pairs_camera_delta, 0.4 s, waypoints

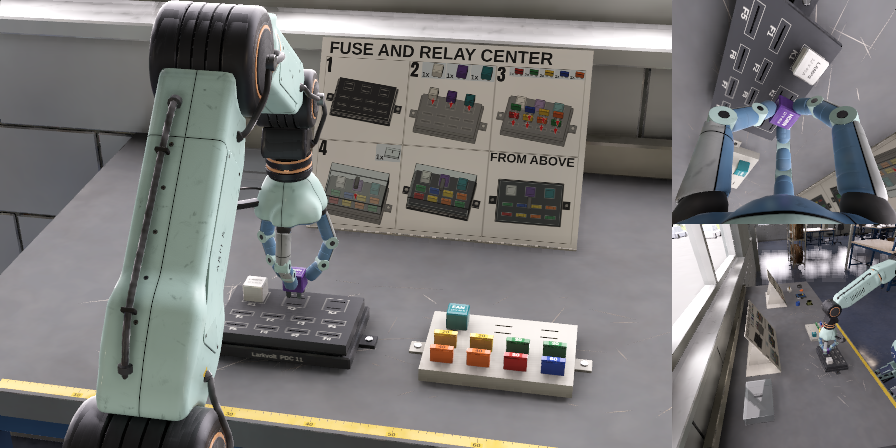R -55 66 1499, 3 88 47, 23 -47 85, 24, tips 0 -18 145, 19 10 146, -19 10 145. Base. Camera 844, -3 -88 -47

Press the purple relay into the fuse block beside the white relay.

position x=+0 y=+5 z=+3 rotation rx=+0.1 ry=-0.1 rz=+0.1 grip=-15 thumb thumb_x=+0 thumb_y=+20 thumb_z=-11 index index_x=-29 index_y=-16 index_z=-20 middle middle_x=+30 middle_y=-15 middle_z=-20
